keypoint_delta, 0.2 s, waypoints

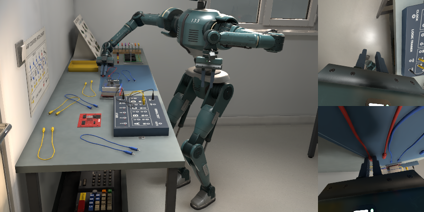R -341 612 2117, -5 69 -72, 100 -1 -8, 10. L 230 445 1427, -3 99 -16, -96 1 28, 26. Base. Camera 628, 1 36 93, 100 -4 0

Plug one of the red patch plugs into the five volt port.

R500500500510500499490500501 B500500500
